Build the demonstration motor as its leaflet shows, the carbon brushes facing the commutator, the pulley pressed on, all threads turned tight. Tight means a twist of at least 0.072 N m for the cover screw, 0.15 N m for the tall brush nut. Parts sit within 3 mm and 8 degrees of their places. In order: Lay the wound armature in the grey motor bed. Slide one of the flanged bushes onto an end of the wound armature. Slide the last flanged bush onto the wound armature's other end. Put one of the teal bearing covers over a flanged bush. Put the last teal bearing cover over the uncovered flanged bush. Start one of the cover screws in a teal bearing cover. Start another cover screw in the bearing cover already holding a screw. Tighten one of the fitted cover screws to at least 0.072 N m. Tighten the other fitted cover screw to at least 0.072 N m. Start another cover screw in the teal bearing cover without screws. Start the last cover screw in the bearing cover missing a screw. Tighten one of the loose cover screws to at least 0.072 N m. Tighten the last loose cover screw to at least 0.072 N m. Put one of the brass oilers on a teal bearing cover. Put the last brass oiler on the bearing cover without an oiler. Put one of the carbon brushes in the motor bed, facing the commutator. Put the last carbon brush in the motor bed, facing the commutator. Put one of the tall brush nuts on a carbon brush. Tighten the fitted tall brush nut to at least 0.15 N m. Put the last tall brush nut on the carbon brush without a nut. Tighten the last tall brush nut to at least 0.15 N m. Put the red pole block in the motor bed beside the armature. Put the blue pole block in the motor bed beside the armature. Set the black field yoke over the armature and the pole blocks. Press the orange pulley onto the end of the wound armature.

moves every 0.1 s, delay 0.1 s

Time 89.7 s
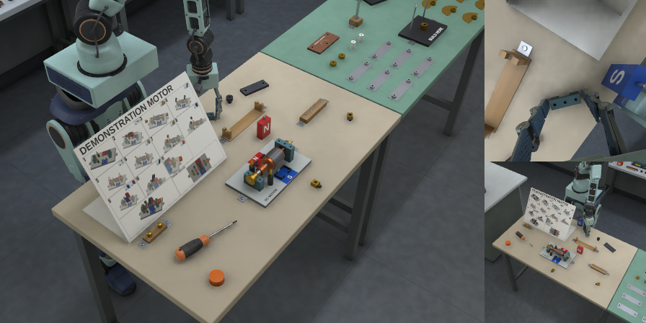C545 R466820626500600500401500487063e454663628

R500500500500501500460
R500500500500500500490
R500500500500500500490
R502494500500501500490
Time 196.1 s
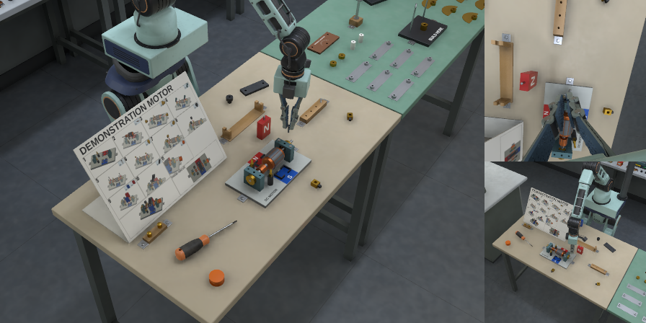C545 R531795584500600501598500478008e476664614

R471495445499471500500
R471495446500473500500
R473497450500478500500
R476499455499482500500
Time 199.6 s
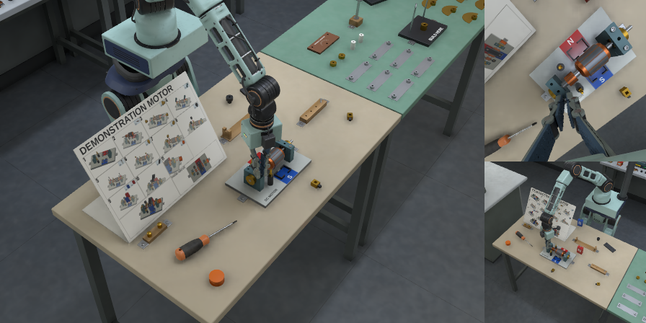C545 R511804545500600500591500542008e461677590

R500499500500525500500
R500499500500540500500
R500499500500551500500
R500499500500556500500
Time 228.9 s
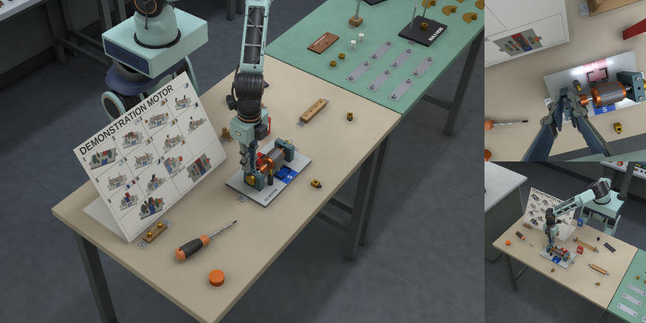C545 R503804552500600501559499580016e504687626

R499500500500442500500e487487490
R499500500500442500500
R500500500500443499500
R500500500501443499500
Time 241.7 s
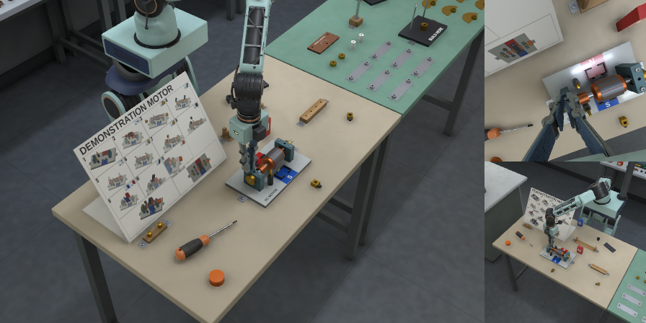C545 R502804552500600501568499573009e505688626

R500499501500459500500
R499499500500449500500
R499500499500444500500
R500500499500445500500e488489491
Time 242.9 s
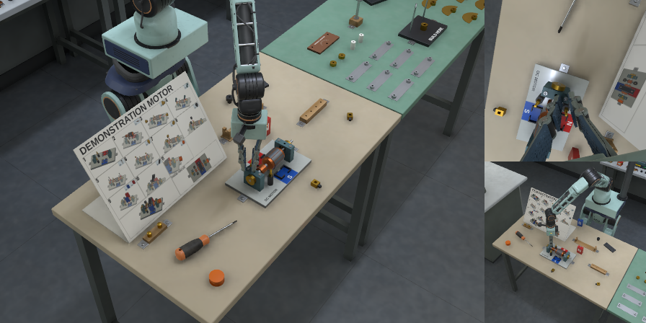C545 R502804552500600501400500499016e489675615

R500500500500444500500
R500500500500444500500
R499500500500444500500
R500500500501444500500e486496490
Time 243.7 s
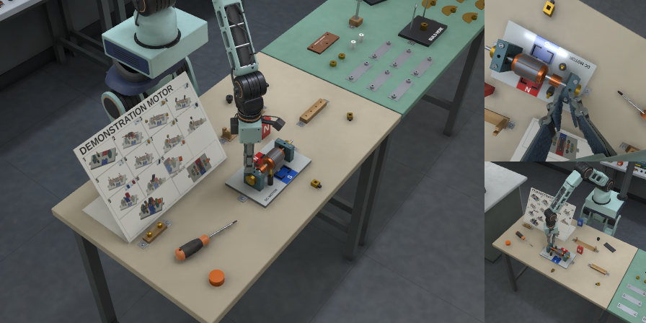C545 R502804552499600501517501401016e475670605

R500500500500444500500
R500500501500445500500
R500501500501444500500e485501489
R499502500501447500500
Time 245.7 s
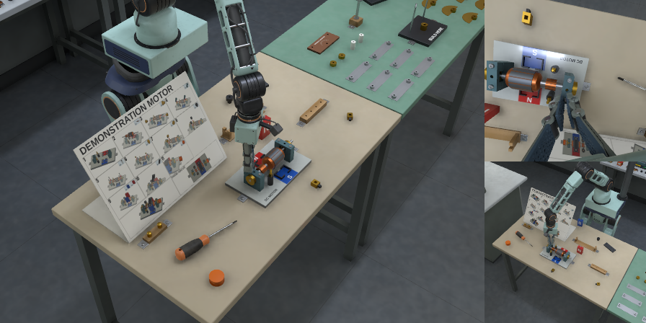C545 R502804552500600501469501405008e477671606

R500500501500526500500
R500500501501519500500
R500500501501518500500
R500500501500518500500
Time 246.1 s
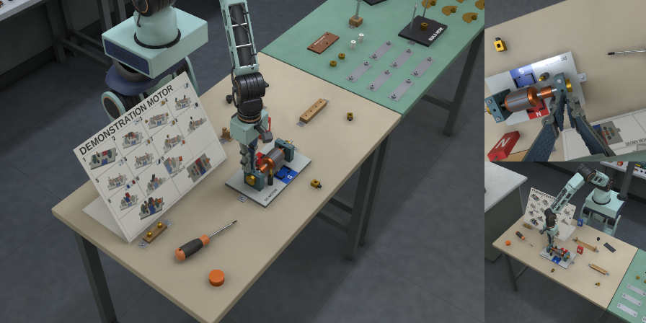C545 R502804552500600501433501426008e481672609

R500500502500521500500e509503507
R500500502500534500500
R500500502500546500500
R500500502501539500500
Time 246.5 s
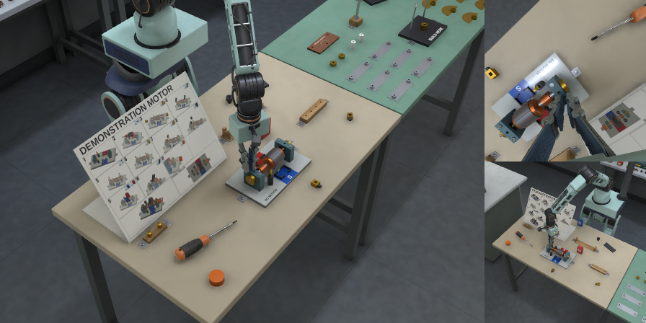C545 R502804552500600500407500462008e485673612

R500500500500487500500
hold
hold
hold
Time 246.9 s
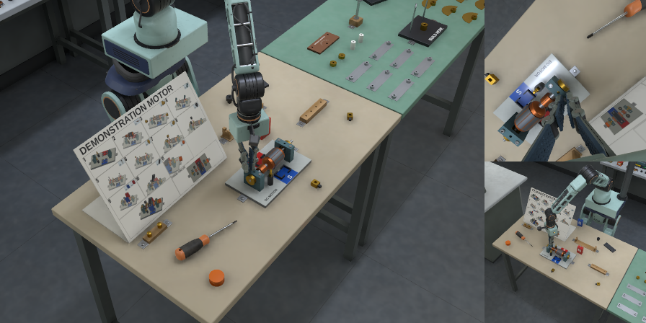C545 R502804552500600500408500460008e485673612

hold
R500500501500511500500
R501499501501525500500
R501499501501537500500
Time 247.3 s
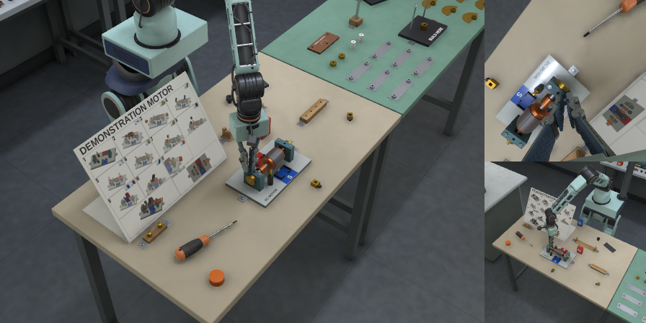C545 R502804552500600500404500472008e485673612

R501499501500544500500
R501499501500549500500e517509512
R501499500500549500500
R501499500500550501500
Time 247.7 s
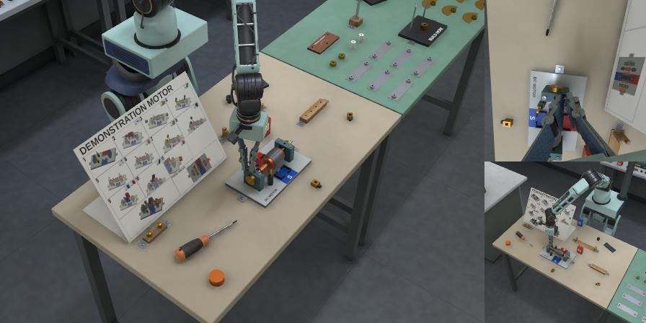C545 R502804552500600501408500538008e491676616

R501500500500550501500
R501500500500549500500
R500500499499549500500
R500500499500549500500
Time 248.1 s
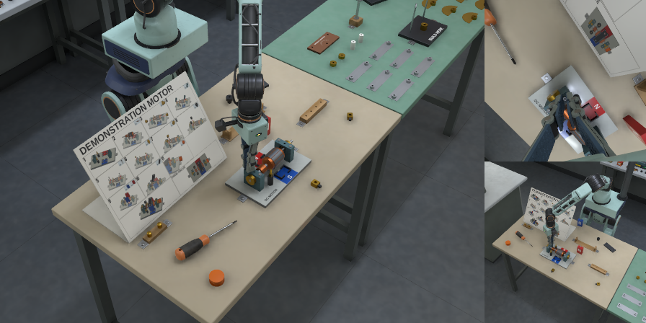C545 R502804552500600501459499591008e497680620

R500500500500550500500e514513510
R500500500500549500500
R500500500500546501500
R500500500500528501500
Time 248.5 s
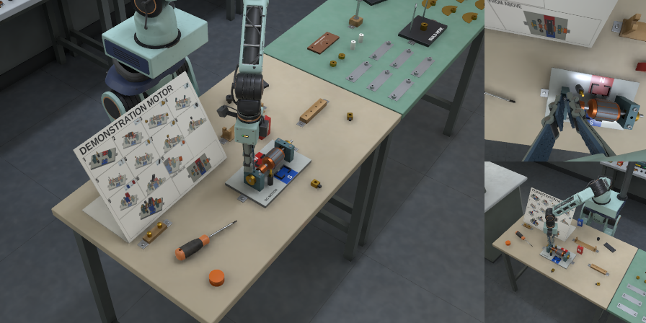C545 R502804552501600501532499595008e502685624

R499500501500510500500
hold
hold
R500500501500500501510
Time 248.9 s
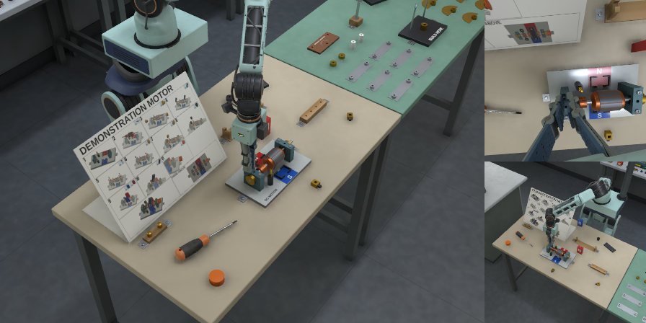C545 R502804552501600501547499588008e504687625

R500500501500500501508
hold
hold
hold
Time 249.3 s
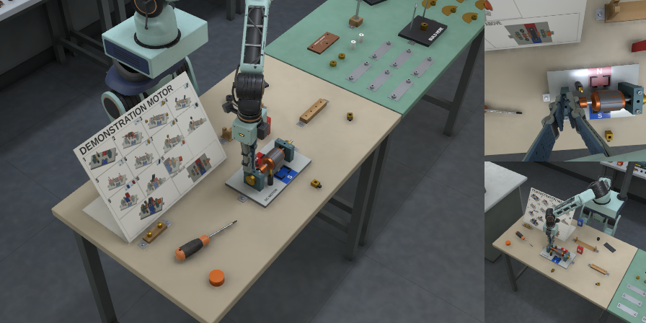C545 R502804552500600501548500588009e504687625

hold
R500498499500492500500
R500495499500477500500
R500493500500462500500
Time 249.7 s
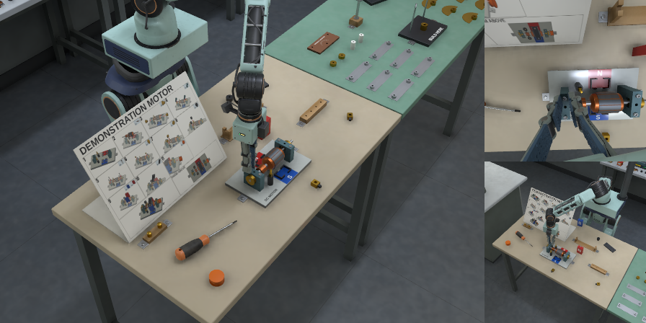C545 R502804552500600501539500592016e504686625

R501493499500451500500
R501496498500447500500e488488492
R503498498501445500500e488491491
R504499497501445500500
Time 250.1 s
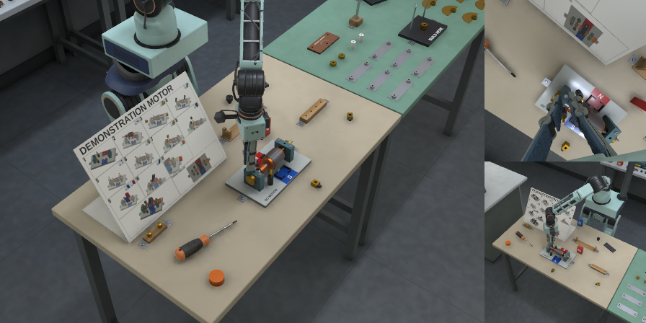C545 R503801551500600501466499594016e499681623

R503499497500444499500
R503499497500445499500
R503500498500444500500
R503500498500444500500e488495489
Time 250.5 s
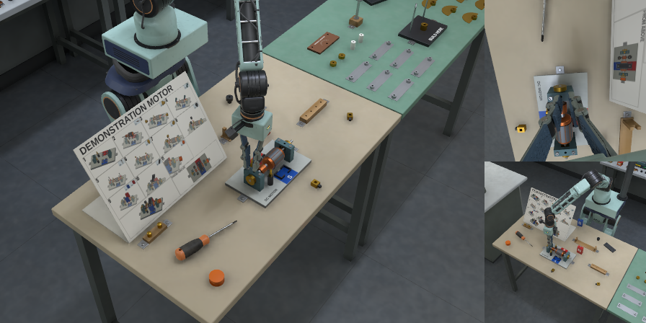C545 R504801550500600501407500536016e492676617

R503500498500445500500
R503500497500444500500
R503500497501446500500
R503500498501444500500
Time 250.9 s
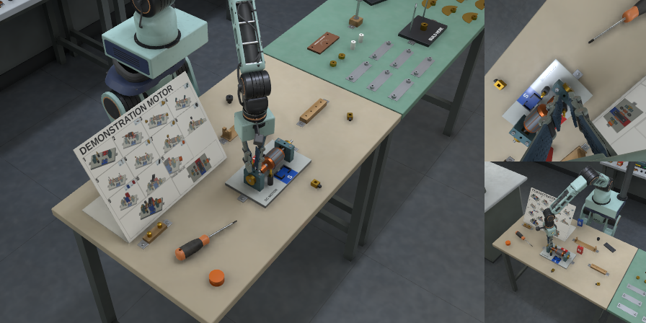C545 R506801549499600501412500453016e486674613

R503500498500445499500
R503500498500445499500
R503500498500445500500e488498489
R503500498500444500500
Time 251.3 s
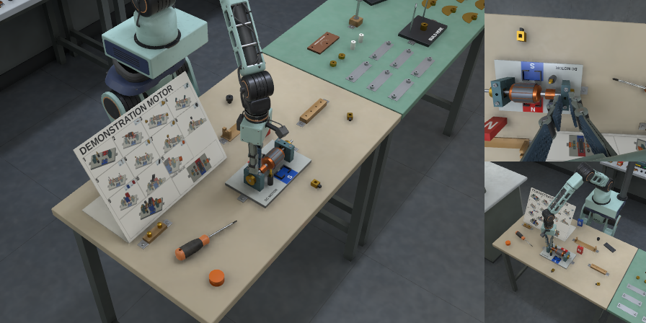C545 R507801548500600501476501403016e479672607

R503500498500444500500
R503500497500444499500
R503500497501445499500e488502489
R503500497500444500500
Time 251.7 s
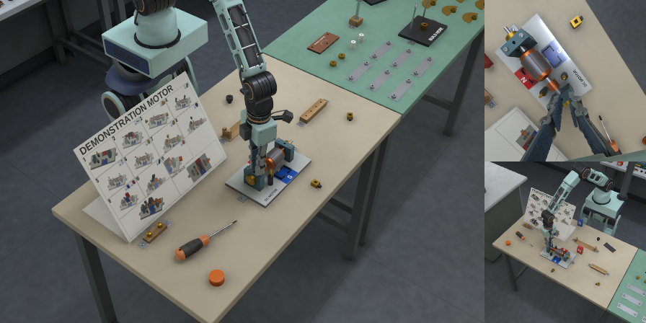C545 R509801547500600501558501418016e473672601

R504501498500445500500
R503502498500445500500
R503503497500444500500
R503504498500450499500
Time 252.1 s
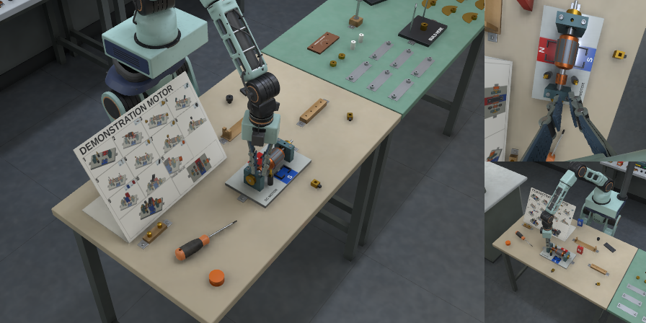C545 R510802546499600501599501490016e468674596

R501506499500458499500
R500506500500471500500
R501503500500488500500
hold
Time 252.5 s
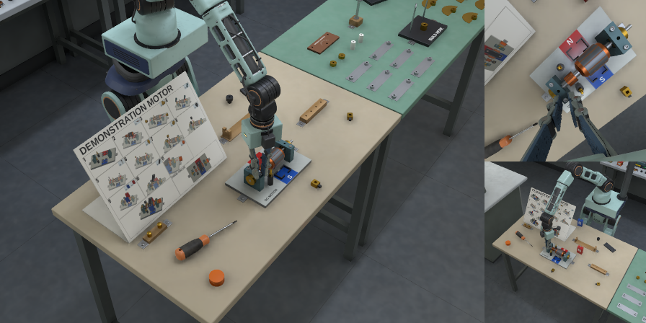C545 R511804546499600500590500543016e464676592

hold
R499501500500512500484
R499501500500525500500
R500500500500540500500
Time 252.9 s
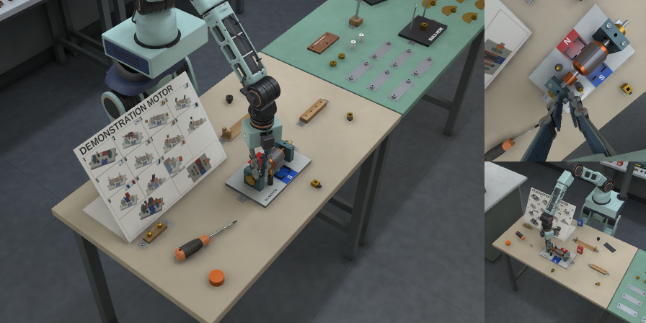C545 R511804546500600501595500531012e464676592

R500500500500551500500
R500500500500556500500
R500500500500558500500e519499513
R500500500500558501500
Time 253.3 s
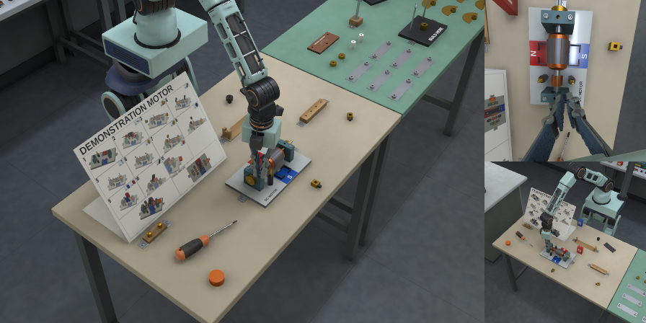C545 R511804546500600501590500456008e469676595

R500500500500558501500
R500500500500556501500
R500500500500557501500
R500500500500558501500
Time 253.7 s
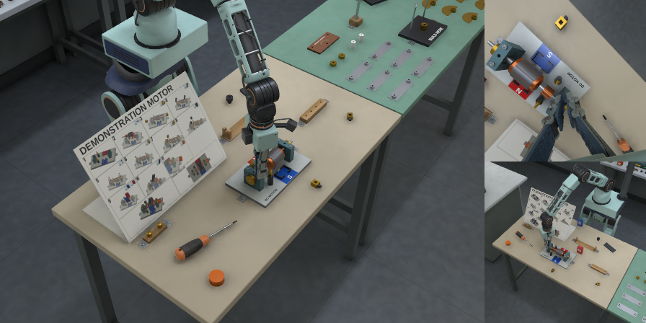C545 R511804545500600501523501403008e477676601

R500499500500557501500
R500499500500557501500e518505513
R500499500500557500500
R500499500500557500500
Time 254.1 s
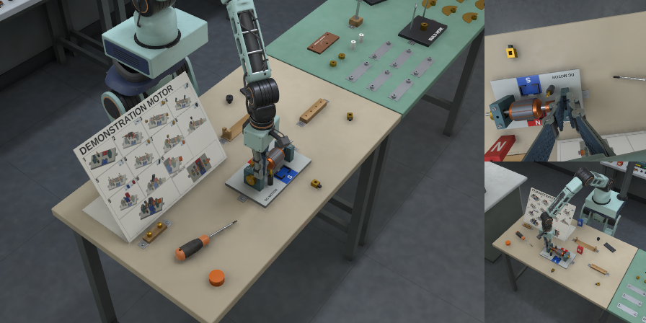C545 R510804545500600501431501427008e485678607

R500499500500558501500
R500499501500557501500
R500499501500557500500e517509513
R500499501500558500500
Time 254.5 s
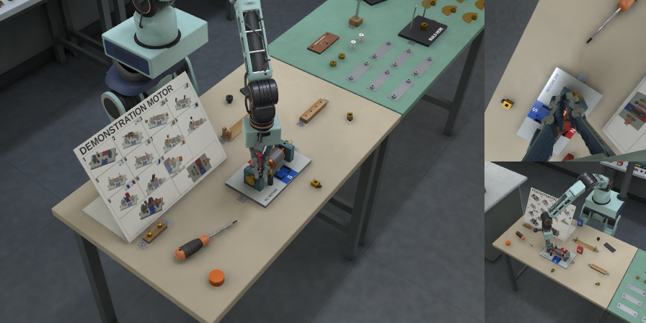C545 R510804545500600501400500497008e490680610

R500499501500557500500
R500499501500558500500
R500499501500558500500
R501499500500558500500
